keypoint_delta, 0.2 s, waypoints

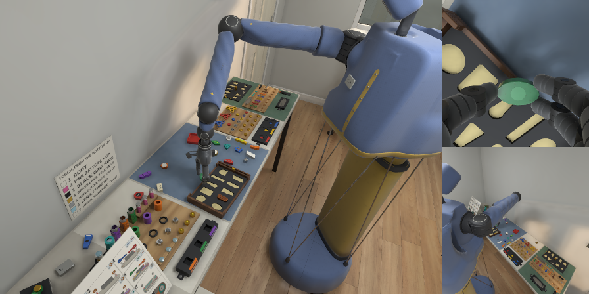R -12 1019 1011, 0 100 -4, -23 4 97, 41, tips 0 -32 177, 15 31 178, -15 31 178. Base. Camera 1901, 5 63 77, 100 -7 0

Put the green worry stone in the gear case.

R514495468517498512501500474t500505499i500496499m500496499
